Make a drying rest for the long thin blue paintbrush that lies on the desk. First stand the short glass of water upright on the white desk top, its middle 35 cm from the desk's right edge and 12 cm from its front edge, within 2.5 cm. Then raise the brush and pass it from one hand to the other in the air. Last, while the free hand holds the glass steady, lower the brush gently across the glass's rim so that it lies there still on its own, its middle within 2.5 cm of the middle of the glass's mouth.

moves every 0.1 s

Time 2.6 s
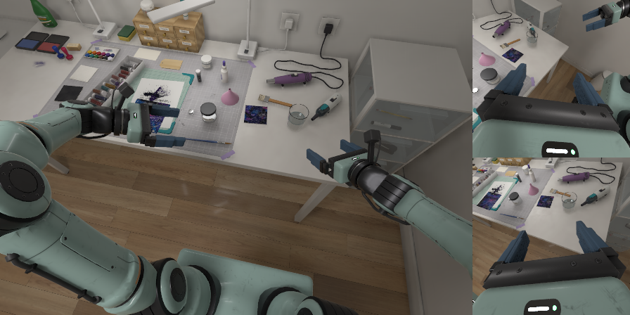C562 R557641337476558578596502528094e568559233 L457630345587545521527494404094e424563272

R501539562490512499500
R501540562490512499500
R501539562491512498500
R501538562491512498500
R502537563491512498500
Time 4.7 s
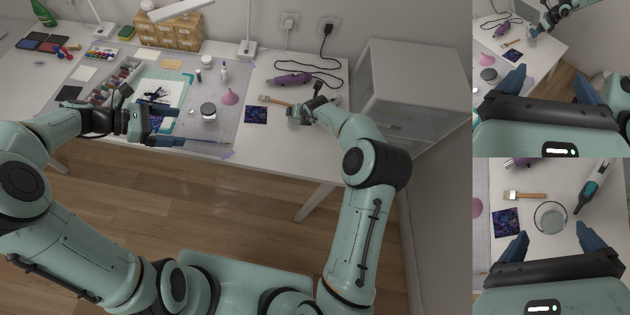C562 R558680397507581558599500489094e557594298 L457629345587545521527494404094e424563272

R502521514
R503527519
R503530521
R503531522
R503530521
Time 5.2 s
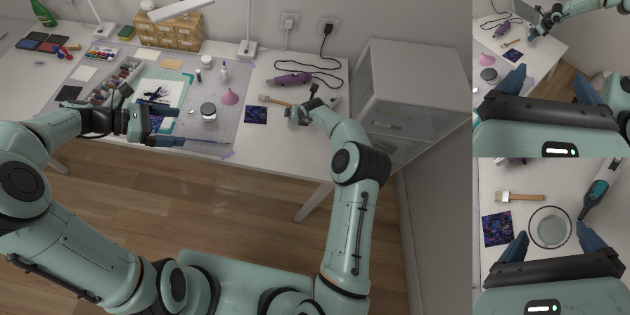C562 R559691405507581558599500489094e558607304 L457629345587545521527494404094e424563272

R502526519
R502521516
R501515511
R501510507
hold
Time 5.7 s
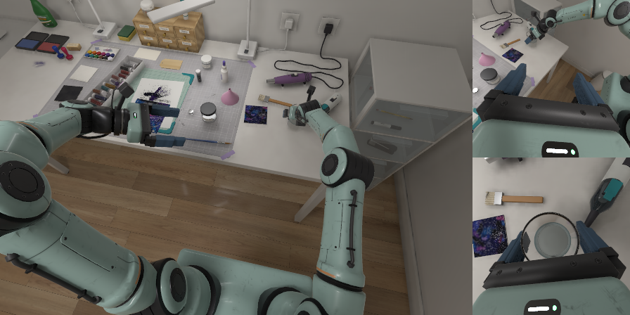C562 R559698410507581558599500489094e557619308 L457629345587545521527494404094e424563272

hold
hold
hold
R500500500500500500460
R500500500500500500460
R500500500500500500460
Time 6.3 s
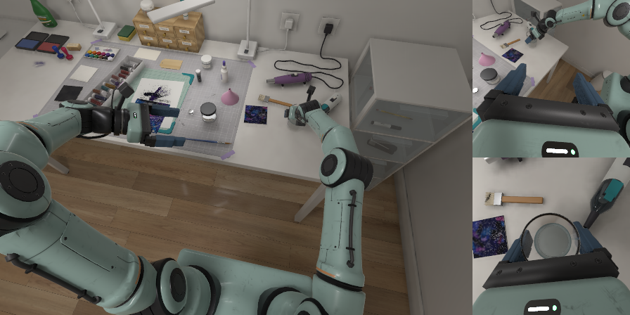C562 R559698411507581558599500489083e557620308 L457629345587545521527494404094e424563272

R500500500500500500490
R500499500500500501490 L500502502500500501500
R500496500500500501490 L500506504500501502500
R497491499500499500500 L499514509500503504500
R493485496500498500500 L499523515500505506500
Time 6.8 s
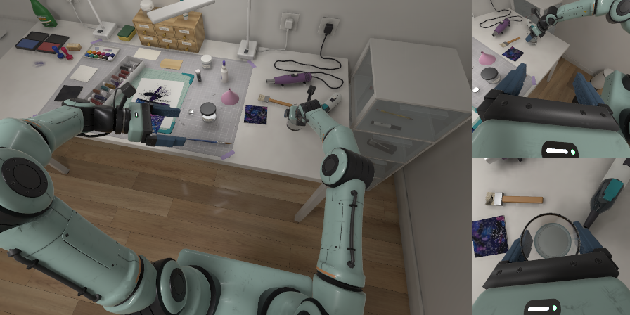C562 R559697410506581558599500489083e557620308 L457632347586547520525495403094e424564273

R486481491501495500500 L498533522500506509500
R477481485500492500500 L498541527500507512500
R468484478500488500500 L498546531500508514460
R461489473500485500500 L498548532500509514460
R457493469500484500500 L497549533500509514460
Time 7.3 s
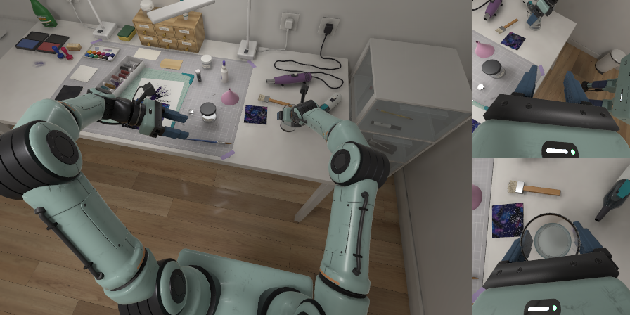C562 R548691403498581559600500503083e558608304 L456649358579561510515498401053e424571289

R454497468500483500500 L496549532501509514480
R454500468500483500500e492476491 L496549532501508514500
R455503468500483500500 L496549533501508515500
R459507471499485500500 L497548533500508515500
R465511475499487500500 L496548533500509515500
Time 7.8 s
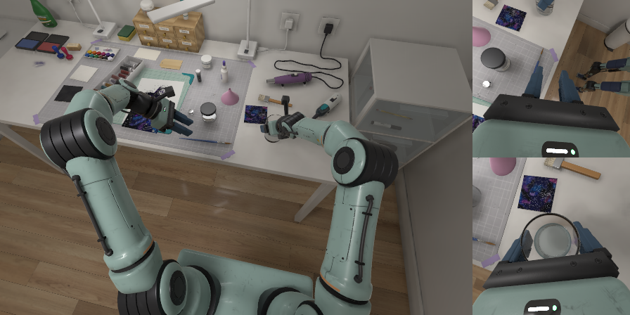C562 R530692391485581557597500526083e555598301 L455669372566575501503500400034e428585306

R474514481499490500500 L497547532501509514500
R483515487500493500500 L496546532501508513500
R491514492500496500500 L497541528501507512500
R495510496 L497534523501506510500
R498506499 L498524516501504507500
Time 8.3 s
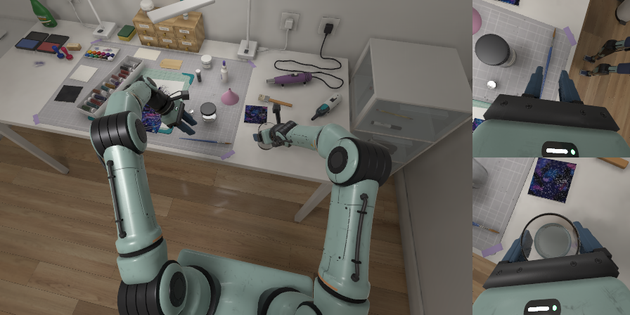C562 R524698386480581555594500534083e552599301 L454685383552585495491500400034e434601319

L498514509500502504500
L499506504500501502500
hold
hold
hold
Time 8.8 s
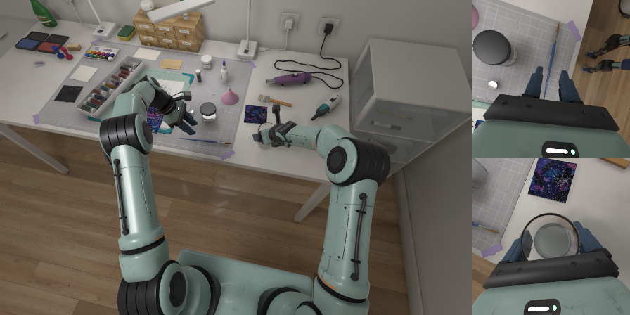C562 R524698386480581555594500534083e552599302 L453688385550587495490500401034e436606321

R500501500500500500511
hold
hold
hold
R500500499 L500501500
R501497497 L501504500
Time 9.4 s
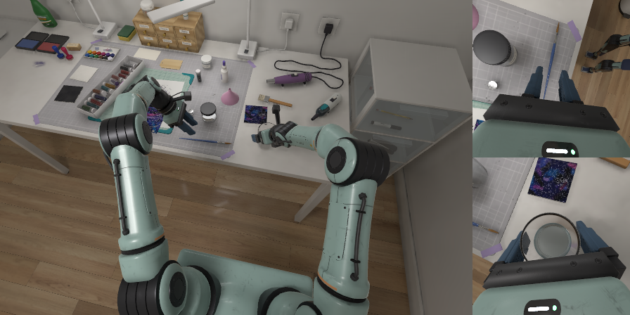C562 R524699386480581555594500534094e552599302 L453688385550587495490500401034e436605321

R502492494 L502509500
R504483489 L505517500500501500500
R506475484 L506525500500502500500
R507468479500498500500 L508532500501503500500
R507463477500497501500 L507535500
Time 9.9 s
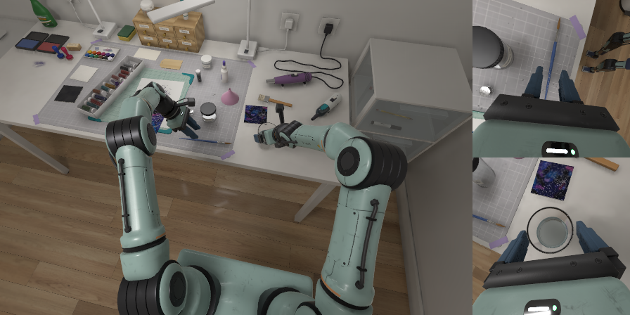C562 R526690381480581555594500535094e554592298 L456697385550587494488500401034e436610323

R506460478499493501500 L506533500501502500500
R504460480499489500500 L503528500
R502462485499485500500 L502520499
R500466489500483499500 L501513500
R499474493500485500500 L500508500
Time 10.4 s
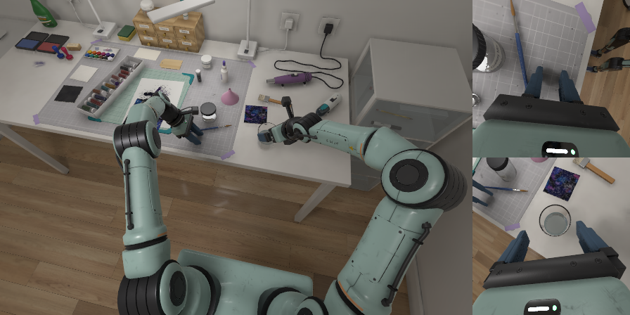C562 R527675374471581551587500550094e570587288 L457706385550587493486500401034e437617325

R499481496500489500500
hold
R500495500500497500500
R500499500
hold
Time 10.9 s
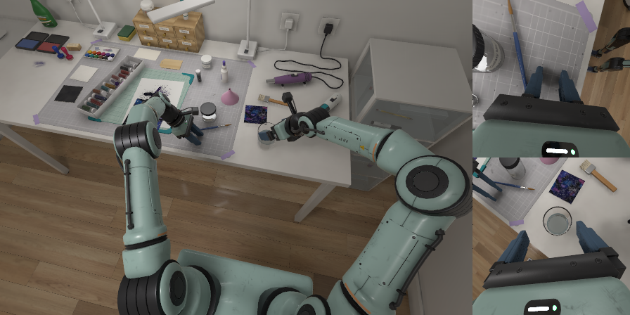C562 R527671373467581548583500556094e576588285 L457707385550587494486500401034e437617325

hold
L500498500
L500494500
L500488502500499500500
L500483505500497500500
L499483511500493500500
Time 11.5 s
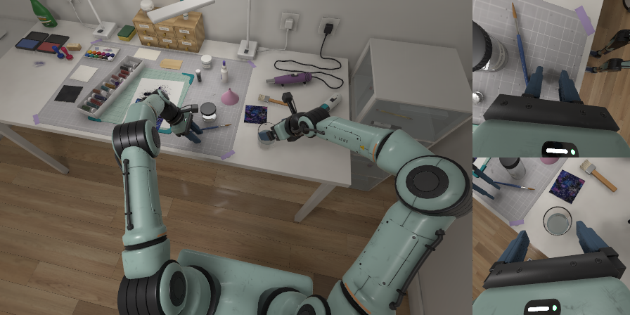C562 R527671373467581548583500556094e576588285 L457703386550587494488500401034e437615325

L498485517500488500500
L498491524500483500500
L497497528500480500500
L498504527500481500500
L498510523500484500500
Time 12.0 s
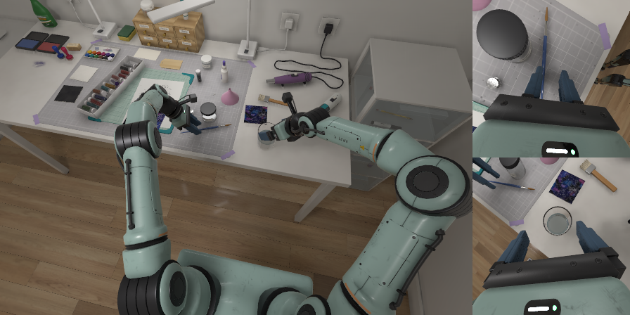C562 R527671373467581548583500556094e576588285 L456701395550587506512500401034e437617325

L498514516500489500500
L499517509
L499515504
L500511501
L500506501
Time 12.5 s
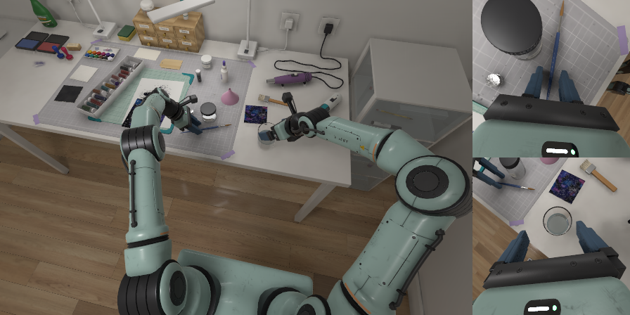C562 R527671373467581548583500556094e576588285 L455706398549587509519500402034e438623326

L500503500
hold
hold
L500501500500500500466
hold
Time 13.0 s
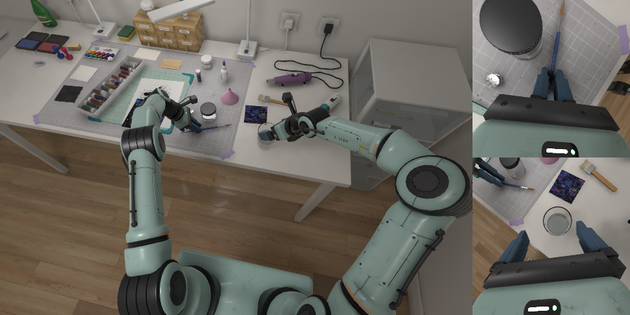C562 R527671373467581548583500556094e576588285 L455707399549587510519500402005e438623327

hold
hold
R500499500500499500500 L500499499
R499498500500497500500 L500495499
R499495499500493500460 L501488499
